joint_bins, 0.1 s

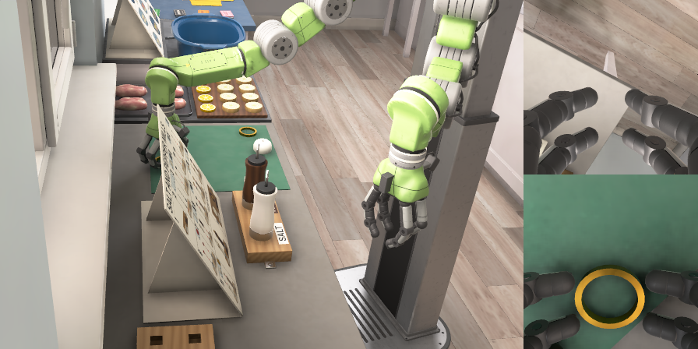R joints 1 36 6 42 149 100 119, 616 -209 7, 0 0 -100, 88 48 0, 48, tips 19 -32 130, 18 32 130, -18 32 131, -18 -32 131. L joints 45 -10 77 50 109 161 -11, 384 501 228, 0 0 -100, -26 97 0, 21, tips 18 18 147, 18 -18 147, -18 -18 146, -18 18 147. Torso joints 765. Base. Camera 994 1253 887, -36 -78 -51, -92 37 8

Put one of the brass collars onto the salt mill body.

128 128 128 127 128 127 128 98 128 128 128 128 128 128 128 128 128 128 128 128 128 128 128 128 128 128 128 43 128 128 128 128 128 128 128 128 128 128 128 128 128 128 128 128
